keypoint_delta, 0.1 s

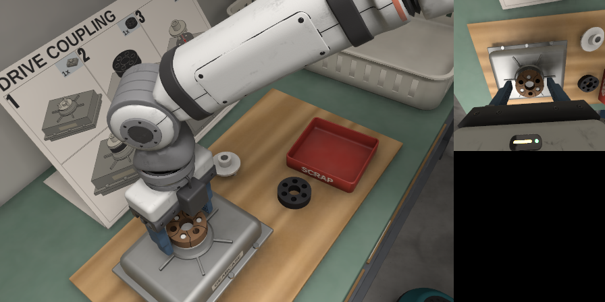R -105 495 313, 0 100 0, 63 0 78, 74. Camera 1442, -7 74 67, 100 9 0

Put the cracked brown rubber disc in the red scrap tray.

R501499500513500515487500484
